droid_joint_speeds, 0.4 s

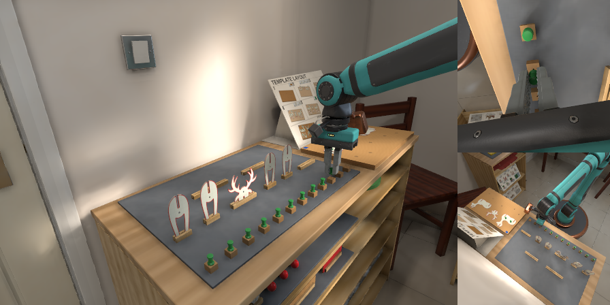R joints -1 -11 122 0 68 70, 521 6 49, 0 0 -100, 94 35 0, 11. Base. Camera 47 573 377, 83 -43 -35, -48 -88 -6

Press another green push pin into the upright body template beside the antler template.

[0.20, 0.16, -0.24, 0.00, 0.09, -0.20, 1.00, 0.000, 0.000, 0.000]
